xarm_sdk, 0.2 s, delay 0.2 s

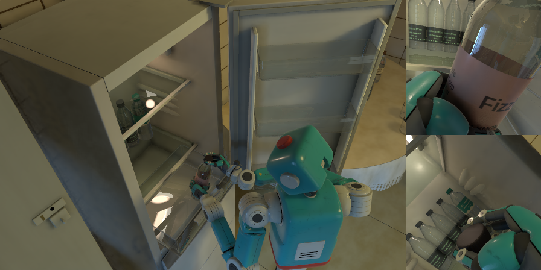R 292 278 1264, 1 97 26, 100 1 -4, 12, tips 10 18 81, 16 41 82, 2 37 82, -7 31 40, -14 27 35. L 293 302 1137, 89 -25 -38, -36 -90 -26, 47, tips 7 -3 82, 13 -62 84, 2 -58 84, -9 -60 81, -19 -62 71. Camera -506 291 2143, 73 -1 -69, -8 -99 -7
right.set_servo_cartesian([291.8, 277.7, 1263.8, -9.5, -74.8, -80.5])
right.set_gripper_position(155)
right.move_thumb(10.3, 17.7, 80.8)
right.move_index(16.2, 41.5, 82.0)
right.move_middle(2.1, 36.8, 81.6)
right.move_ring(-7.4, 30.5, 39.6)
right.move_little(-13.6, 26.6, 34.6)
left.set_servo_cartesian([292.8, 302.2, 1137.4, -145.7, -63.0, -53.2])
left.set_gripper_position(633)
left.move_thumb(7.4, -2.9, 81.7)
left.move_index(12.9, -62.2, 83.6)
left.move_middle(2.2, -57.8, 84.0)
left.move_ring(-9.1, -60.1, 80.7)
left.move_little(-19.4, -61.9, 71.1)

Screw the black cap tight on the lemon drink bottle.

right.set_servo_cartesian([291.1, 279.6, 1264.8, -11.0, -73.9, -79.4])
right.set_gripper_position(0)
right.move_thumb(11.1, 28.7, 76.3)
right.move_index(15.1, 35.5, 80.0)
right.move_middle(2.6, 33.9, 79.5)
right.move_ring(-7.0, 29.2, 38.7)
right.move_little(-13.6, 27.6, 33.6)
left.set_servo_cartesian([292.7, 303.1, 1137.9, -145.8, -63.0, -52.7])
left.set_gripper_position(429)
left.move_thumb(15.5, -49.4, 64.8)
left.move_index(13.2, -46.3, 84.4)
left.move_middle(3.0, -40.8, 79.7)
left.move_ring(-8.9, -49.3, 80.7)
left.move_little(-19.3, -57.8, 72.1)
